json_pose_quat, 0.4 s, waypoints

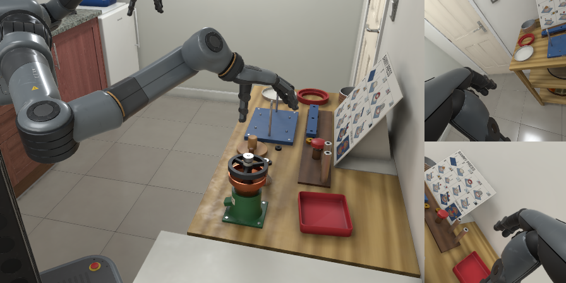R 545 -468 289, 23 -10 -97, 94 -23 25, 96, tips 17 -13 122, 29 106 123, 6 107 125, -18 107 121. L 525 303 375, 0 0 -100, -100 0 0, 96, tips 17 13 122, 29 -106 123, 6 -107 125, -18 -107 121. Camera 27 -1182 705, 40 77 -50, 88 -47 -1
{"right": {"position": [0.545, -0.468, 0.289], "rotation": [0.112, 0.781, 0.612, 0.060], "gripper": 0.096, "thumb": [0.017, -0.013, 0.122], "index": [0.029, 0.106, 0.123], "middle": [0.006, 0.107, 0.125], "ring": [-0.018, 0.107, 0.121]}, "left": {"position": [0.525, 0.303, 0.375], "rotation": [0.000, 0.707, -0.707, 0.000], "gripper": 0.096, "thumb": [0.017, 0.013, 0.122], "index": [0.029, -0.106, 0.123], "middle": [0.006, -0.107, 0.125], "ring": [-0.018, -0.107, 0.121]}}

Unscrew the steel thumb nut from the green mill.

{"right": {"position": [0.495, -0.475, 0.268], "rotation": [0.000, 0.839, 0.545, 0.007], "index": [0.029, 0.106, 0.124]}}
